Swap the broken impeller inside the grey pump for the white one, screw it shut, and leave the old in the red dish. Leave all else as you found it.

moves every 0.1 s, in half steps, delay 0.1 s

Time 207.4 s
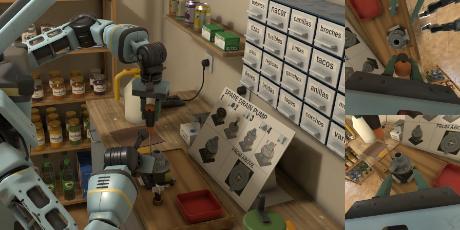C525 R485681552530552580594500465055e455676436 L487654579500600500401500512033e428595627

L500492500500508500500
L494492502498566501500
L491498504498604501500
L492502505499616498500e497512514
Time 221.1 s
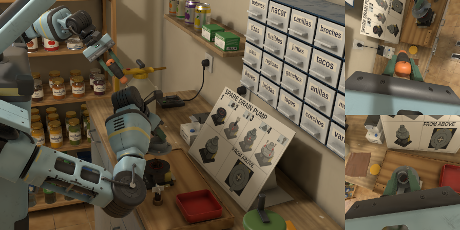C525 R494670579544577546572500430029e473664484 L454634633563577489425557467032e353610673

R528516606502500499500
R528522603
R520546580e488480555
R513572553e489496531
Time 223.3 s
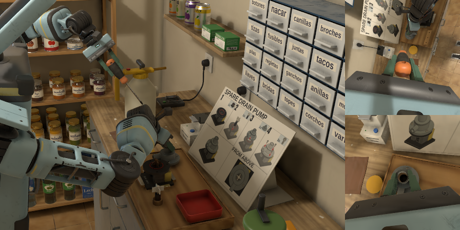C525 R501697606544577546572500430029e468662504 L454634633563577488425556467032e353610673

R500506500
R500506500
R500506500
hold
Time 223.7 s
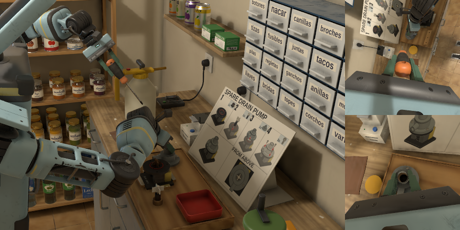C525 R502699606545577546572500430029e468662504 L454634633563577488425557467032e353610673

R499502498
hold
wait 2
R500502500500500500527
hold
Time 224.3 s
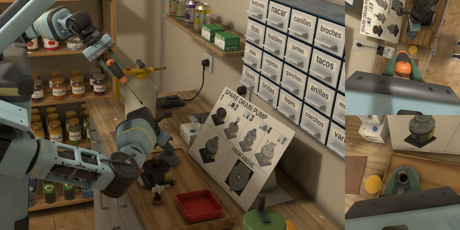C525 R501699606545577546572500431029e468662504 L454634633563577488425556467032e353610673

hold
hold
hold
hold
R498494497
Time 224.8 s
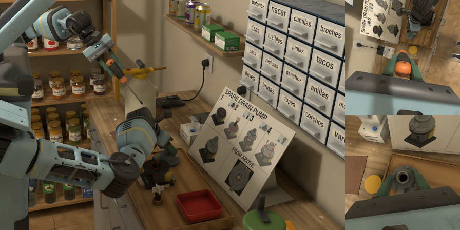C525 R501699606545577546572500431056e468663504 L454634633563577488425557467032e353610673

R492486491
R483470480
R471450469
R465444449500508500500
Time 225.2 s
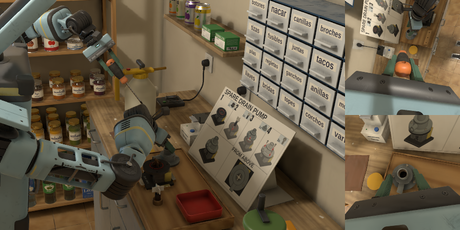C525 R499694603545577546572500431056e469662502 L454634633563577488425556467032e353610673

R462450429500520500500
R465466416500532500500e516496459
R469480408500540500500e524476460
R476490411498542501500e527462464
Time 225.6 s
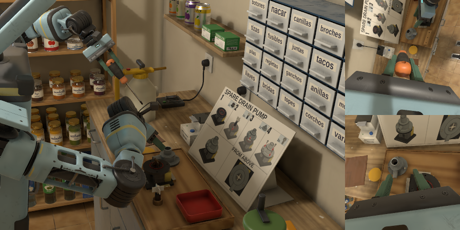C525 R490685587552576538559500419056e472662493 L454634633563577488424556467032e353610673

R481494422498536501500e525458472
R485494440500528500500e519464481
R490498462498520501500e512476490
R496498479e506484498
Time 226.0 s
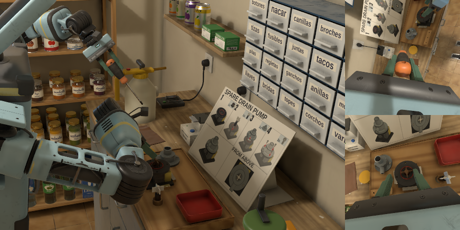C525 R486683572560576525538500407056e477654486 L454634633563577488424556467032e353610673

R497502492498504501500e502494499
hold
hold
hold
hold
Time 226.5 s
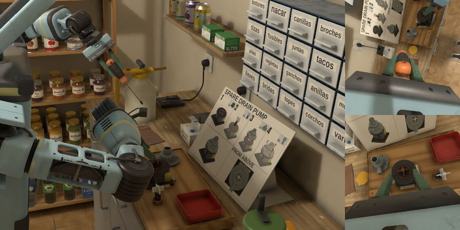C525 R486683570560577522535500406056e478652486 L454634633563577488424556467032e353610673

R508508505e504488500
R516520506e508480497
R523526506e505490497
R523528506e501504497
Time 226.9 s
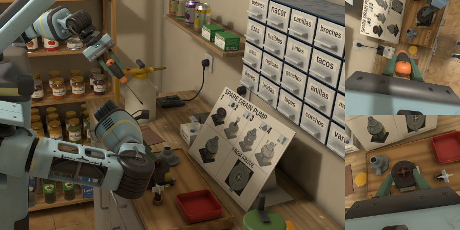C525 R488686571560577522535500406056e479650486 L454634633563577488425557467032e353610673

R519524507502500499500e498508497
R515520505
R512514504
R507510503
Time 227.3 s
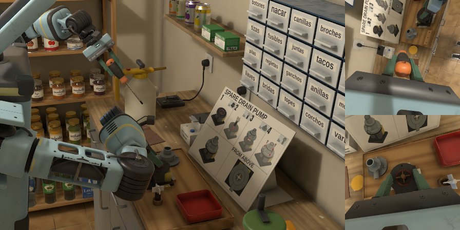C525 R492691572561576523535500406056e479651485 L454634633563577488425557467032e353610673

hold
R500502500
R500500500500500500460
R500500500500500500460
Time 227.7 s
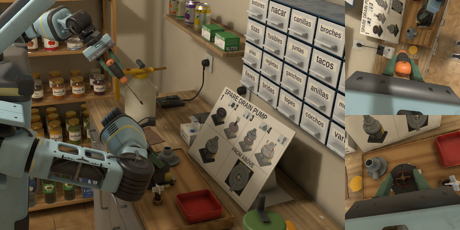C525 R493692573560576523535500406056e478651485 L454634633563577488425557467032e353610673

R500500500500500500460
R500500500500500500462
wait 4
R499492498
R499480498
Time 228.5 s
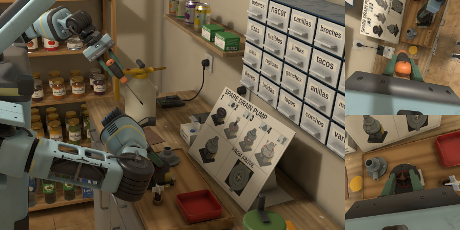C525 R493692573560576523535500406037e478651485 L454634633563577488425557467032e353610673

R500464500
R501452502
R498444501
R501444497
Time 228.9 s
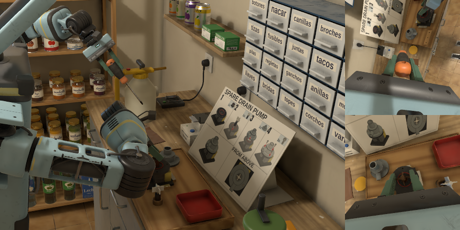C525 R493685573561576523535500406037e479648486 L454634633563577488425557467032e353610673

R515444483
R532454465
R550476444
R565494427
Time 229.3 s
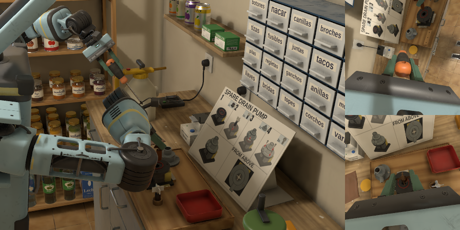C525 R495674570561576523535500406037e481642482 L454634633563577488425557467032e353610673

R571504421
R571506418
R571506421e492490414
R571506421
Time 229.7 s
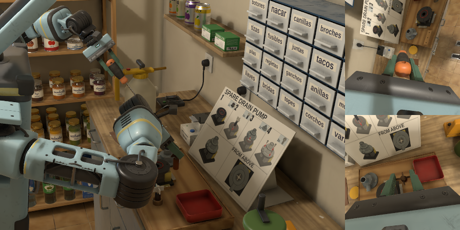C525 R511673552560576523535500406037e482642463 L454634633563577488424556467032e353610673

R565510427
R558522434
R538536456
R516546480
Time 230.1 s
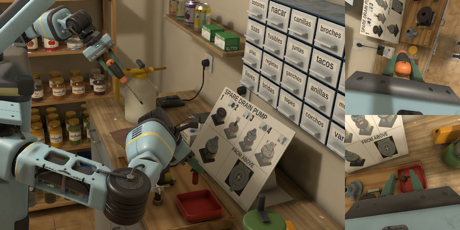C525 R526676536560576523535500406037e479641448 L454634633563577488425557467032e353610673

R504546495
R502538499
R500526500
R498516501
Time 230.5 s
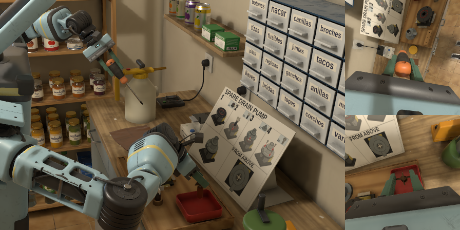C525 R528686534561576523535500406037e477645446 L454634633563577488425556467032e353610673

hold
hold
hold
R500500500
R500502500
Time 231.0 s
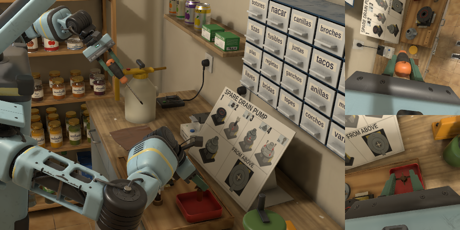C525 R528688534561576523535500406037e477646446 L454634633563577488425557467032e353610673

R499506498
R499508498
R500510500
R500510500
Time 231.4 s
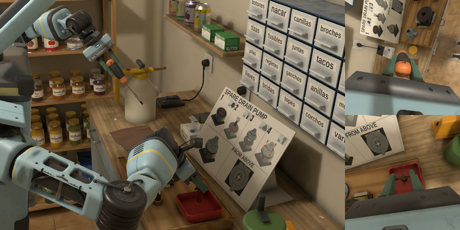C525 R528689534561576523535500406037e477647446 L454634633563577488425556467032e353610673

R500510500
R500510500
R500510500
R500510500
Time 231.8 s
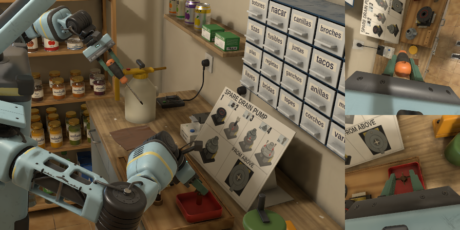C525 R528692534561576523535500406037e476648446 L454634633563577488425557467032e353610673

R500510500e500496500
R500510500e503496501
R500508500e500502500 Le497494499
R499512498
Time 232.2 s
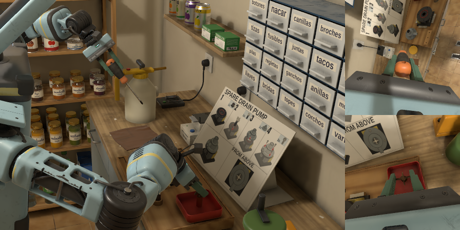C525 R528694534561576523535500406037e476647446 L454634633563577488424556467032e353610673

R500504500
R500508500
hold
R500504500
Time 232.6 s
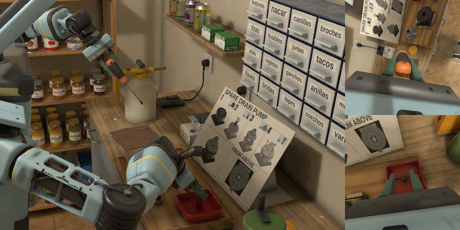C525 R528696534560576523535500406037e476649446 L454634633563577488425557467032e353609673

hold
hold
R500502500498500501519
hold
hold
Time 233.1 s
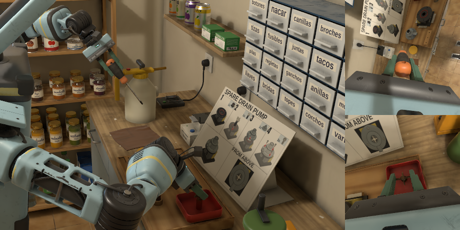C525 R528696534560576522535500406044e476649446 L454634633563577488425557467032e353609673

hold
R494494499
R488486496
R474472493
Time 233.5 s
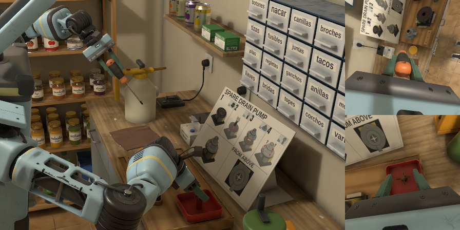C525 R527696534560577522535500406056e476649446 L454634633563577488425557467032e353609673

R456456488
R435458495
R413478509
R402498518e503508512
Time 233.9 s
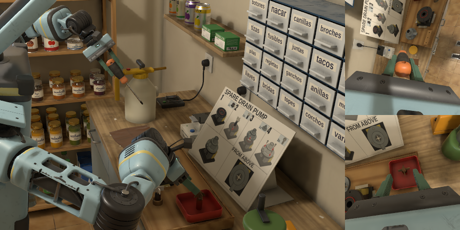C525 R518688532561576522535500406056e476646443 L454634633563577488425557467032e353609673

R401504521
R413504520
R430506517
R448506512
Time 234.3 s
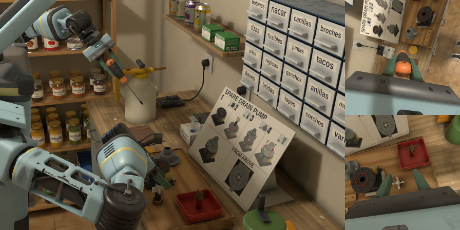C525 R497687536561576522535500406056e476650447 L454634633563577488425556467032e353609673

R467504507
R482500505
R494500502
hold
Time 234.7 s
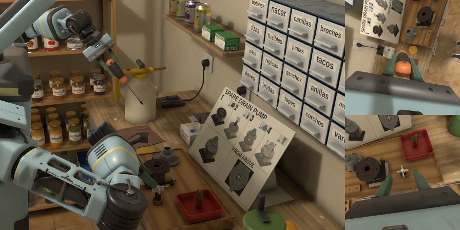C525 R489688538560577522535500406056e476652451 L454634633563577488425557467032e353609673

hold
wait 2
R507510503
R516520506
R522526508
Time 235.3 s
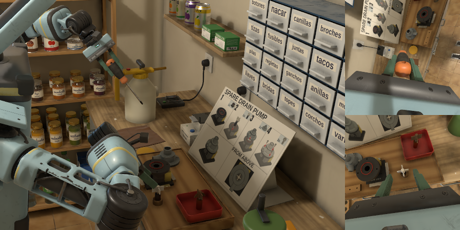C525 R489688538560577522535500406056e476652451 L454634633563577488425557467032e353609673

R522528508
R519526507
R515520505500498500500
R509512503
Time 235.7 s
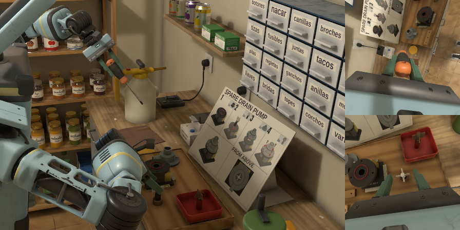C525 R494695540560577522535500406056e476655452 L454634633563577488425556467032e353609673

R507508503
hold
hold
R500500500500500500460
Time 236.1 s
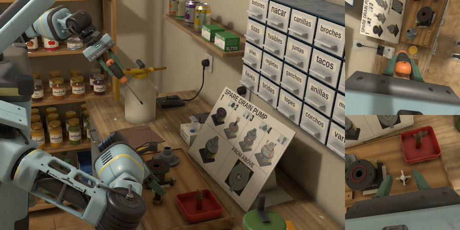C525 R495697540560577523536500407056e475655452 L454634633563577488425557467032e353609673

R500500500500500500460
R500500500500500500460
R500500500500500500462
hold
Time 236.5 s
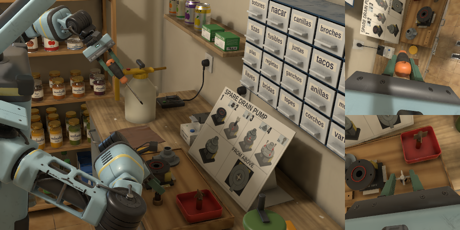C525 R495697540560577523536500407037e475655452 L454634633563577488425557467032e353609673

hold
R500486500e504488500
R500468500e510478501
R500438500
R500414507
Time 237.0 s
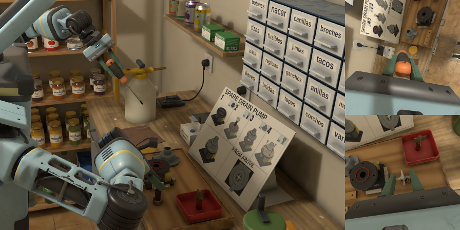C525 R495692540560577523536500407037e476653452 L454634633563577488424556467032e353609673

R497414540
R494434575
R493460600
R492482610e508484612
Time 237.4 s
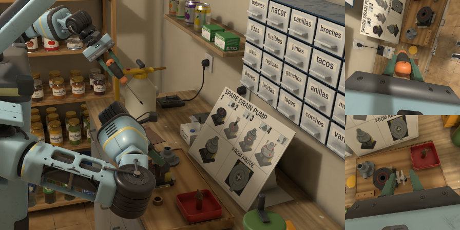C525 R495676551560577522536499407037e481646462 L454634633563577488425557467032e353609673

R492496598e504470595
R493500578e500470574
R497516547503500501500e495494541
R499530520
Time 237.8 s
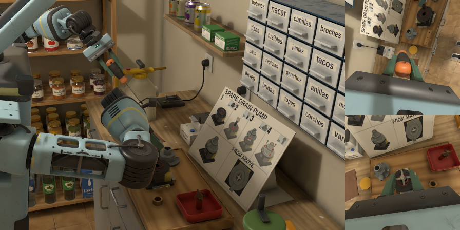C525 R493675571560577522535499407037e482641484 L454634633563577488425557467032e353609673

R500528504
R500518500
R500508500
hold
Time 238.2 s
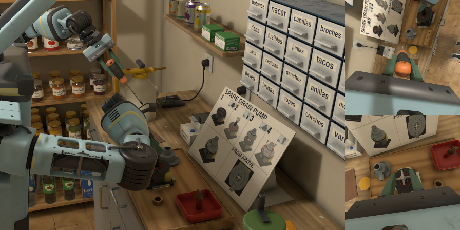C525 R493680572560577523535500406037e481643486 L454634633563577488424557467032e353609673

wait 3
R499502498
R499504498
R500506500
R500508500
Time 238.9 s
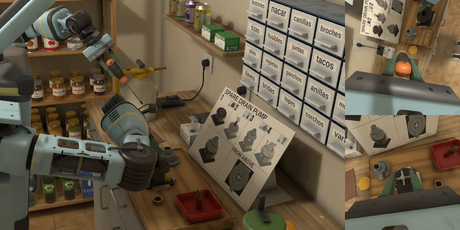C525 R493681572560577523535500406037e481644485 L454634633563577488425557467032e353609673

R500510500
R500510500
R500510500
R500510500
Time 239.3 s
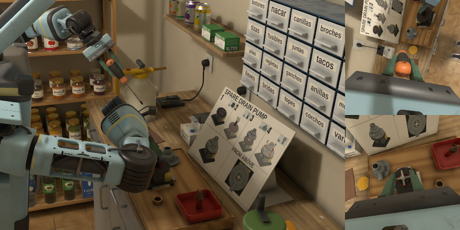C525 R493683572560577523535500406037e480645485 L454634633563577488425557467032e353609673

R500510500
R500510500
R500510500
R500510500
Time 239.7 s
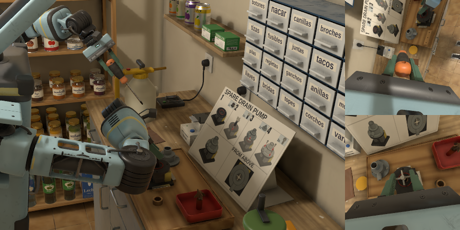C525 R493685572560577523535500406037e480646485 L454634633563577488425557467032e353609673

R499510498
R499510498
R500510500
R500510500
